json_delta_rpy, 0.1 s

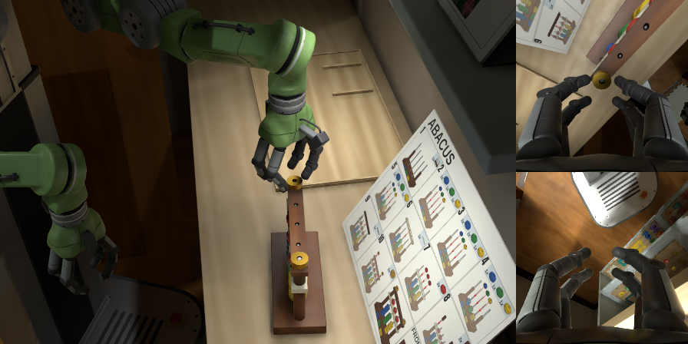R 168 -185 42, 0 0 -100, 46 89 0, 30, tips 18 -23 146, 18 23 147, -18 23 147, -18 -23 147. L 484 15 180, 0 0 -100, -57 -82 0, 33, tips 18 25 147, 18 -25 147, -18 -24 146, -18 25 147. Base. Camera 721 -854 982, -24 71 -66, 96 29 -4

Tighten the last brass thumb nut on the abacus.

{"right": {"grip": 0.24}, "left": {"position": {"x": -0.6, "y": -2.3, "z": -0.9}, "rotation": {"roll": 0.0, "pitch": 0.0, "yaw": 8.5}, "grip": 0.26}}
